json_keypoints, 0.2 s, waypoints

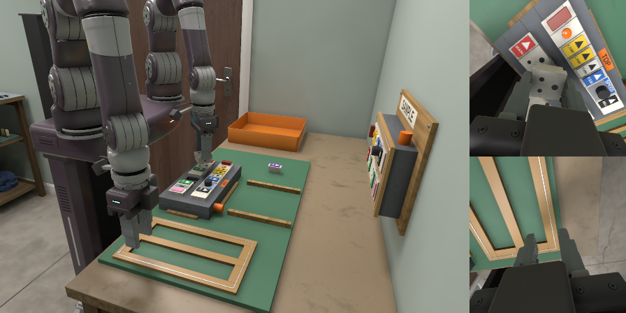R 294 -331 84, 0 1 -100, 0 -100 -1, 33. L 270 43 119, -1 1 -100, 68 -73 -1, 44. Base. Camera 630 -747 481, -28 87 -40, 95 32 3
{"right": {"points": [294.3, -332.1, 203.6, 294.1, -305.1, 83.7, 293.9, -357.9, 83.4]}, "left": {"points": [270.2, 41.2, 238.9, 291.4, 19.5, 118.5, 247.8, 66.1, 119.4]}, "base": [0.0, 0.0, 0.000]}

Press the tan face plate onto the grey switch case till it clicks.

{"right": {"points": [294.3, -332.2, 203.5, 294.1, -305.1, 83.7, 293.9, -357.8, 83.4]}, "left": {"points": [267.3, 12.3, 238.3, 290.4, 0.1, 118.1, 243.0, 25.7, 118.5]}, "base": [0.1, 0.0, 0.000]}
